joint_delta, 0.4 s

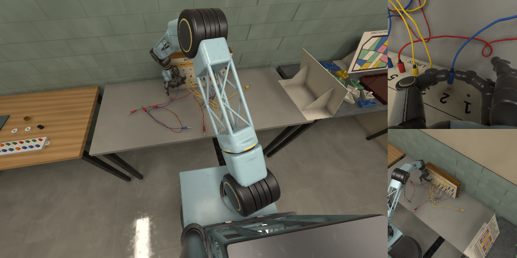R joints -14 49 9 79 -30 58 -59, 830 190 79, 8 -30 -95, -10 95 -31, 7, tips 0 -18 157, 30 95 176, 0 13 160, -30 95 176. Torso joints 495. Base. Camera 8 194 781, 52 -8 -85, -14 -99 0

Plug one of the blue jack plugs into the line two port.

R502504501490499497493493t500511494i500500500m500481488r500500500 B500500500
